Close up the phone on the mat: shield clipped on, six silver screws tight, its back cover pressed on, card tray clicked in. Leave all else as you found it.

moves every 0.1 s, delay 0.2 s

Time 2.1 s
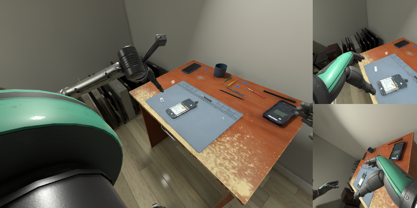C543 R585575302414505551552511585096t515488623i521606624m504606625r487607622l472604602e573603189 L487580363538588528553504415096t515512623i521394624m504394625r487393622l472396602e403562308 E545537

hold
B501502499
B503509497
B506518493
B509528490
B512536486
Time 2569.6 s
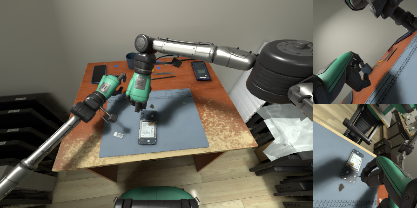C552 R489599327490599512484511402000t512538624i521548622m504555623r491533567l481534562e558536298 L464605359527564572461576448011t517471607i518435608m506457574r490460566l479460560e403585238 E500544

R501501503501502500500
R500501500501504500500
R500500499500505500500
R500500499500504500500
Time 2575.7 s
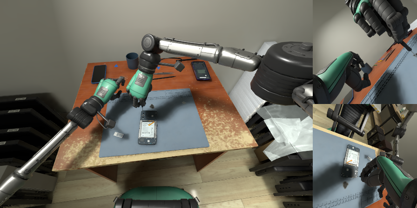C552 R489600330494599515455511411000t512538624i521548622m504555623r491533567l481534562e564536297 L463605353527564572461576448011t517471607i518435608m506457574r490460566l479460560e402585232 E500544

hold
R500500500
hold
hold
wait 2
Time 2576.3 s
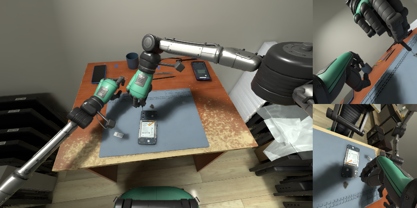C552 R489600330494599515455511411000t512538624i521548622m504555623r491533567l481534562e564536297 L463605353527564572461576448011t517471607i518435608m506457574r490460566l479460560e402585232 E500544

hold
R500499500
R500499500500501500500
R500499500500502500500e501496500
R500499499500504500500
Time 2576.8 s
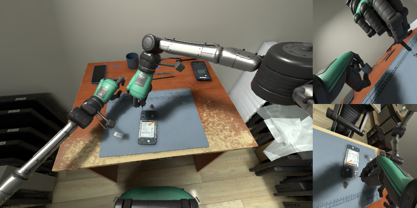C552 R489600330494599515455511411000t512538624i521548622m504555623r491533567l481534562e564536297 L463605353527564572461576448011t517471607i518435608m506457574r490460566l479460560e402585232 E500544

R500499499500504500500
R500500499499503500500
hold
hold
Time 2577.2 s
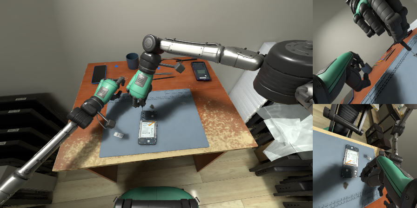C552 R489600329495599515451511413000t512538624i521548622m504555623r491533567l481534562e565536297 L463605353527564572461576448011t517471607i518435608m506457574r490460566l479460560e402585232 E500544

R500500500500502500500
R500500500500504500500
hold
hold
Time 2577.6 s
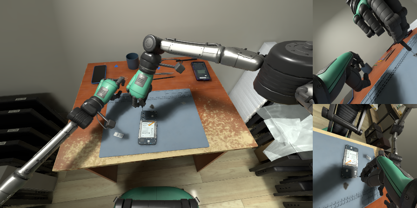C552 R489601329495599515449510415000t512538624i521548622m504555623r491533567l481534562e566536297 L463605353527564572461576448011t517471607i518435608m506457574r490460566l479460560e402585232 E500544

hold
R500500499
hold
hold
R500500500
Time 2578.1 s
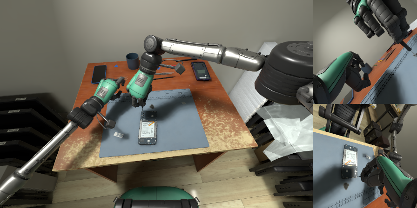C552 R489601329495599515448510415000t512538624i521548622m504555623r491533567l481534562e566536297 L463605353527564572461576448011t517471607i518435608m506457574r490460566l479460560e402585232 E500544

hold
hold
hold
hold
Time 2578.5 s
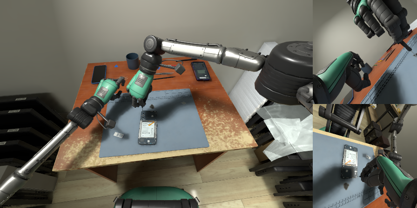C552 R489601329495599515448510415000t512538624i521548622m504555623r491533567l481534562e566536297 L463605353527564572461576448011t517471607i518435608m506457574r490460566l479460560e402585232 E500544

hold
hold
R500499500
hold
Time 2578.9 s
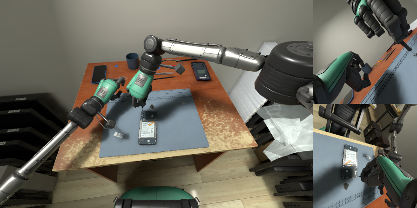C552 R489601329495599515448510415000t512538624i521548622m504555623r491533567l481534562e566536297 L463605353527564572461576448011t517471607i518435608m506457574r490460566l479460560e402585232 E500544

R500499500500501500500
R500499500500502500500
R500499500500504500500
R500500499500504500500
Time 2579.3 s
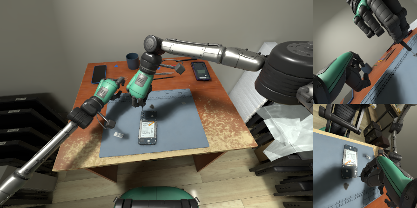C552 R489601329496599515446510416000t512538624i521548622m504555623r491533567l481534562e566536297 L463605353527564572461576448011t517471607i518435608m506457574r490460566l479460560e402585232 E500544

R500500499500503500500
hold
hold
R500500500500502500500
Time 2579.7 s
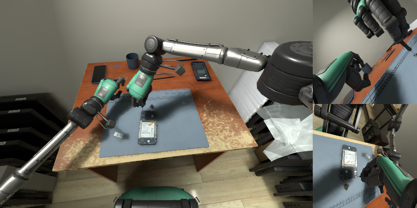C552 R489601329496599515443510418000t512538624i521548622m504555623r491533567l481534562e567536297 L463605353527564572461576448011t517471607i518435608m506457574r490460566l479460560e402585232 E500544

R500500500500504500500
hold
hold
hold
